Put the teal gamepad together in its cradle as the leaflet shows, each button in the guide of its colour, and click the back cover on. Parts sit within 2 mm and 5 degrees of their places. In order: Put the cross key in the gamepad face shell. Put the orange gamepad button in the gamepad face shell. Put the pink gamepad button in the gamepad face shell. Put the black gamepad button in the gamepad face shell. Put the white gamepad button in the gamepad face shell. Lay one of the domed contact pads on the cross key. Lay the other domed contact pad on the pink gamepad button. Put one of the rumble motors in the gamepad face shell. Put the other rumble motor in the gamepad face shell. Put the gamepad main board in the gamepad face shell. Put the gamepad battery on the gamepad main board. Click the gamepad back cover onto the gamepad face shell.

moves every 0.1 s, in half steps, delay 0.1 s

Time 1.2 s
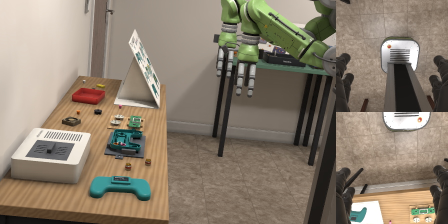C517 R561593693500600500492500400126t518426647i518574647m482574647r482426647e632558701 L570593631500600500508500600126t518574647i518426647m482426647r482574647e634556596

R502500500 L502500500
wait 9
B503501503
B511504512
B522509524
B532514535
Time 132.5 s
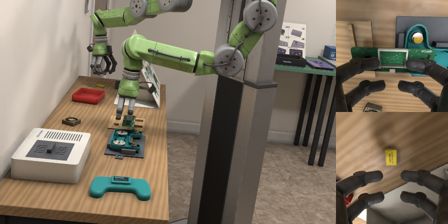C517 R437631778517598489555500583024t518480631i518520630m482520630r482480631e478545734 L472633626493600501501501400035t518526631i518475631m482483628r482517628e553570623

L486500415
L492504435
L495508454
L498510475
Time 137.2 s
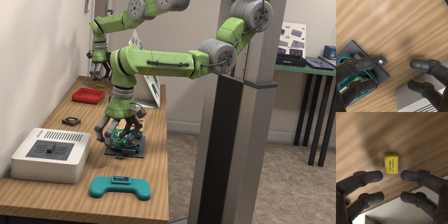C517 R437640777518598488556500583024t518480631i518520630m482520630r482480631e476548735 L474632568497600504426501432048t518532631i518468631m482468631r482532631e541564606

R503516500 L521498389496564499500
R503516500 L521498392496564499500
R503512500 L519498401497558500500
R502508501 L519498413497550500500
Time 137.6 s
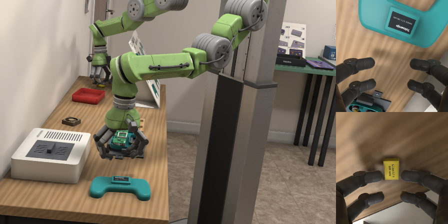C517 R437644777518598488556500583024t518480631i518520630m482520630r482480631e475548736 L478633545500600504404501472049t518532631i518468631m482468631r482532631e536558593

R503506500e501512498 L515498434496538502500
R503504500 L512498452496528502500
L508502472497516500500
L505502485
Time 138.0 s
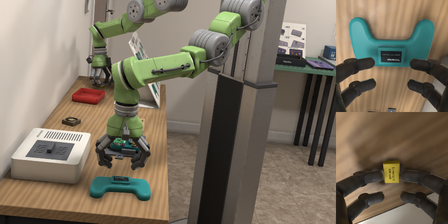C517 R437645778517598488556500583024t518480631i518520630m482520630r482480631e476550736 L480633534500600502400500493049t518532631i518468631m482468631r482532631e534556587

L503504497500502500500
hold
hold
hold
Rt500506500i500495500m500495500r500505500
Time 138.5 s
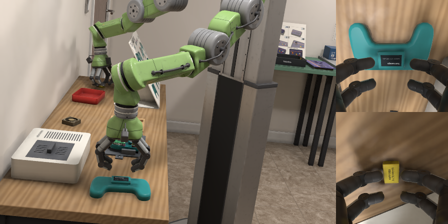C517 R437645778517598488556500583024t518480631i518520630m482520630r482480631e476550736 L480633533500600502400500494049t518532631i518468631m482468631r482532631e533555586

hold
Rt500505500r500505500
Rt500499500i500501500m500495500r500505500
Rm500495500r500505500
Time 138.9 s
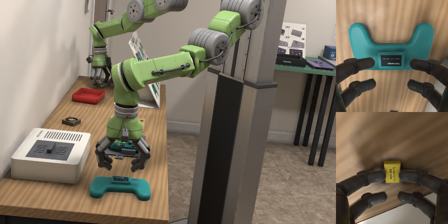C517 R437645778517598489556500583017t518484631i518518631m482515630r482485631e476550736 L481633533500600502400500494049t518532631i518468631m482468631r482532631e533555586

Rm500495500r500505500
Rm500495500r500505500
Rm500495500r500505500
Rm500495500r500505500
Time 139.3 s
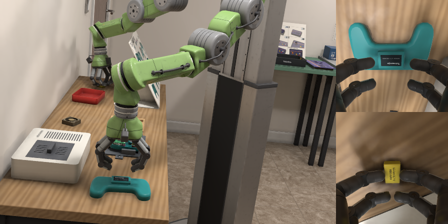C517 R437645778517598488556500583019t518483631i518518631m482509630r482491631e476550736 L480633533500600502400500494049t518532631i518468631m482468631r482532631e533555586

Rm500495500r500505500
Rt500504499i500496499m500498499r500503498
Ri500498500m500498499r500503499
Rm500497499
Ri500497499m500496498r500504498
Rt500503498i500495497m500495497r500505496
Rm500494497r500506497
hold
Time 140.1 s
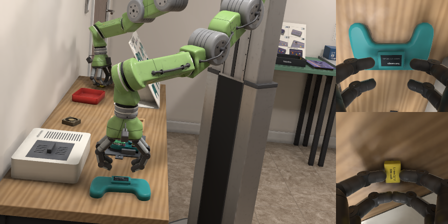C517 R437645778517598488556500583017t518485631i518518631m482506631r482494631e476550736 L481633533500600502400500494049t518532631i518468631m482468631r482532631e533555586

Rt500503499i500496498m500496498r500505498
Ri500496499
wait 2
R503492500
R503482500
R501466498
R501452493
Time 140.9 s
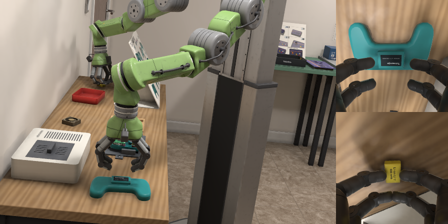C517 R437641778517598489556500583017t518485631i518518631m482506631r482494631e477549735 L480633533500600502400500494049t518532631i518468631m482468631r482532631e533555586

R498438477
R496432462
R491434434e525494453
R487442410499500502500i500495498m500495498
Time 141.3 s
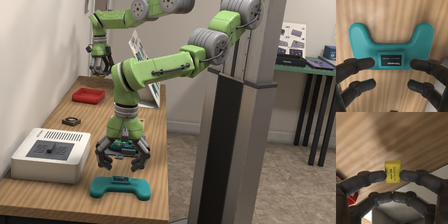C517 R435628769517598489556500583017t518485631i518518631m482506631r482494631e481547727 L481633533500600502400500494049t518532631i518468631m482468631r482532631e533555586

R489466393i500494497
R492488383m500494497r500506497
R499498378
R503500376
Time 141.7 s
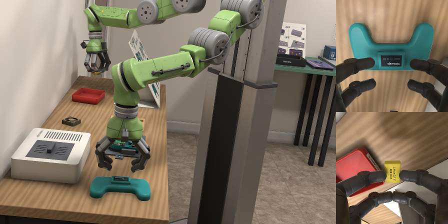C517 R433624745516598489556500583017t518485631i518518631m482506631r482494631e489549714 L481633533500600502400500494049t518532631i518468631m482468631r482532631e533555586

R505500378
R506500379
R507500377
R507502377
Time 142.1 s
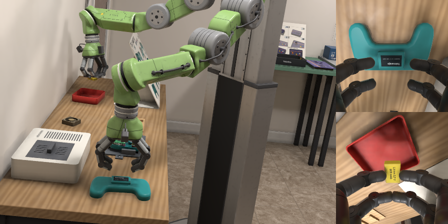C517 R434623720516598490556500583017t518485631i518518631m482506631r482494631e497551706 L481633533500600502400500494049t518532631i518468631m482468631r482532631e533555586

R506500379
R506500379
R506502379500494500500
R506504379500486500500
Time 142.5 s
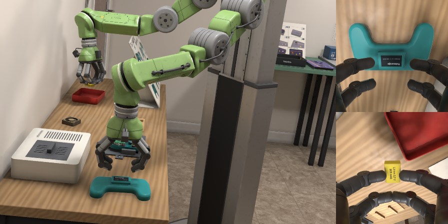C517 R435624694517598491554499584017t518485631i518518631m482506631r482494631e501552702 L481633533500600502400500494049t518532631i518468631m482468631r482532631e533555586

R504504382499472502500
R505506383499458502500
R505506386499444502500
R507508387497432500500
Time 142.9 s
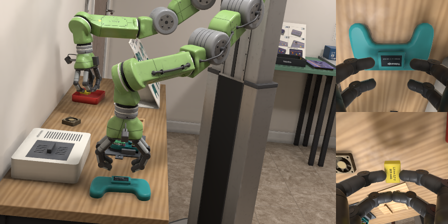C517 R436625669518598497528498596017t518485631i518518631m482506631r482494631e497553697 L481633533500600502400500494049t518532631i518468631m482468631r482532631e533555586

R506508389496422499500
R510508393497416497500
R521506402494412498500
R536504412493410499500
